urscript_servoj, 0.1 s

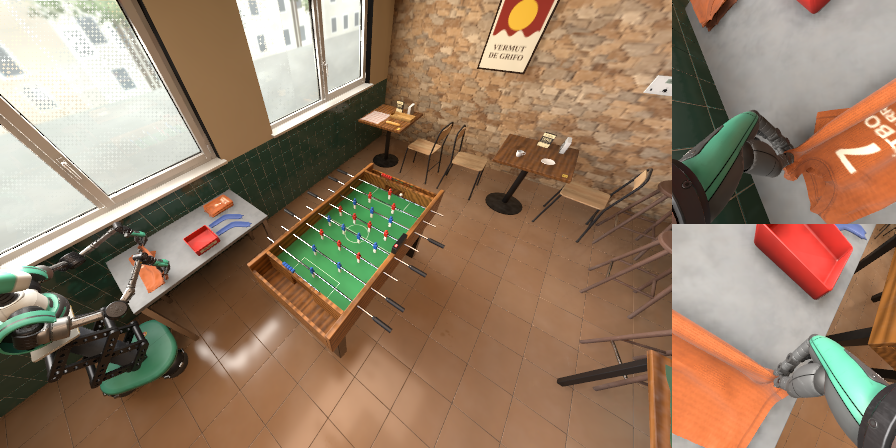R joints 62 10 -52 74 37 -95 44, 550 -19 72, -40 0 -92, 92 0 -40, 0, tips 16 39 126, 22 51 126, 8 52 126, -12 47 121, -27 49 109. L joints 44 43 -19 77 46 -91 5, 541 392 68, -40 0 -92, -92 -1 40, 0, tips 16 -39 124, 21 -53 126, 7 -51 125, -12 -47 121, -28 -49 109. Torso joints 247. Base. Camera 780 -1571 1436, 48 47 -74, 65 -76 -6
servoj([1.0759, 0.1819, -0.9091, 1.2950, 0.6524, -1.6588, 0.7741]) # right
rq_move(255) # right
set_thumb([0.016, 0.039, 0.126]) # right
set_index([0.022, 0.051, 0.126]) # right
set_middle([0.008, 0.052, 0.126]) # right
set_ring([-0.012, 0.047, 0.121]) # right
set_little([-0.027, 0.049, 0.109]) # right
servoj([0.7629, 0.7495, -0.3281, 1.3502, 0.8038, -1.5914, 0.0881]) # left
rq_move(255) # left
set_thumb([0.016, -0.039, 0.124]) # left
set_index([0.021, -0.053, 0.126]) # left
set_middle([0.007, -0.051, 0.125]) # left
set_ring([-0.012, -0.047, 0.121]) # left
set_little([-0.028, -0.049, 0.109]) # left
set_torso([0.247])
set_base([0.000, 0.000, 0.0000])

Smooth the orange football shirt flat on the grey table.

servoj([1.0928, 0.1581, -0.9092, 1.2254, 0.6475, -1.6261, 0.7485]) # right
set_thumb([0.021, 0.084, 0.100]) # right
set_index([0.018, 0.026, 0.114]) # right
set_middle([0.005, 0.038, 0.119]) # right
set_ring([-0.012, 0.048, 0.121]) # right
set_little([-0.028, 0.049, 0.109]) # right
servoj([0.8081, 0.7192, -0.3527, 1.2797, 0.7819, -1.5755, 0.0667]) # left
set_thumb([0.021, -0.080, 0.100]) # left
set_index([0.018, -0.027, 0.113]) # left
set_middle([0.005, -0.040, 0.119]) # left
set_little([-0.028, -0.050, 0.109]) # left
